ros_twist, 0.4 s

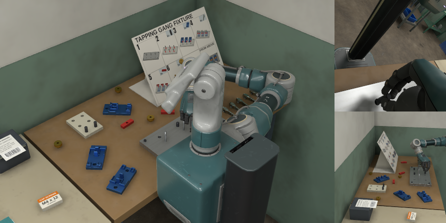R 366 -297 64, -3 7 -100, -70 71 7, 4, tips 15 38 124, 24 56 125, 6 57 125, -10 43 56, -22 42 51. Base. Camera -507 644 1159, 57 -53 -62, -68 -73 0

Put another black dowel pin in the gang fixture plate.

twist: {linear: {x: 0.001, y: -0.001, z: -0.027}, angular: {x: 0.02, y: 0.02, z: 0.00}}
gripper: {position: 0.000}
thumb: {thumb_x: 0.000, thumb_y: 0.002, thumb_z: 0.000}
index: {index_x: 0.000, index_y: 0.000, index_z: 0.000}
middle: {middle_x: 0.000, middle_y: 0.000, middle_z: 0.000}
ring: {ring_x: 0.000, ring_y: 0.000, ring_z: 0.000}
little: {little_x: 0.000, little_y: 0.000, little_z: 0.000}
cmd_vel: {linear: {x: 0.000, y: 0.000}, angular: {z: 0.000}}
